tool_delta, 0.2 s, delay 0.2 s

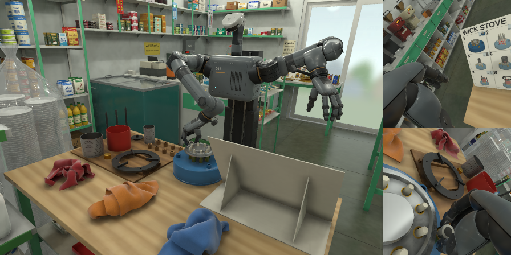R 9 471 1109, 1 99 16, -100 1 2, 17, tips 16 29 124, 25 63 124, 6 61 124, -14 43 56. L 489 247 901, 0 100 0, -18 0 98, 96, tips 17 13 122, 29 -106 123, 6 -107 125, -18 -107 121. Camera 579, 1 33 94, 100 -2 0

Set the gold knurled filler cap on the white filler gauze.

R500500500500500500516t501493500i501508500m500510500r500498506 L500500500
